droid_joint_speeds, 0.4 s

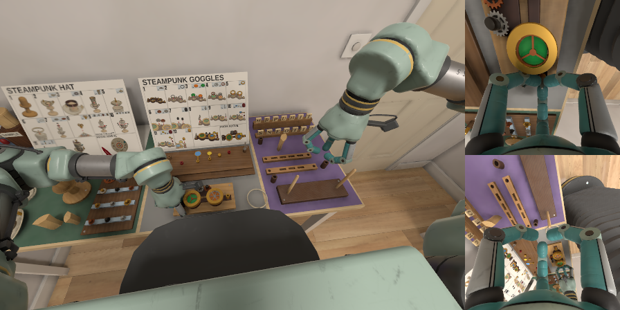R joints 96 65 -78 133 -120 126 74, 344 -290 1034, 0 0 -100, -67 74 0, 16, tips 0 -16 132, 14 8 132, -14 8 133. L joints 76 39 -98 132 -142 102 -85, 338 142 834, 0 0 -100, -85 -53 0, 6, tips 0 11 132, 10 -5 133, -9 -5 133. Torso joints 362. Base. Head -8 52. Camera 99 -12 1389, 61 -9 -79, -14 -99 0

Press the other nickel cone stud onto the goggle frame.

[0.00, 0.00, 0.00, 0.01, 0.00, 0.00, 0.00, 0.89, 0.000, 0.000, 0.000, 0.000, 0.000, 0.000, 0.000, 0.000, 0.000, 0.00, 0.00, 0.00, 0.01, 0.00, 0.01, 0.01, 1.00, 0.000, 0.009, 0.006, 0.011, -0.006, 0.013, -0.010, -0.005, 0.011, 0.000, 0.000, 0.000, 0.000, 0.00, 0.00]
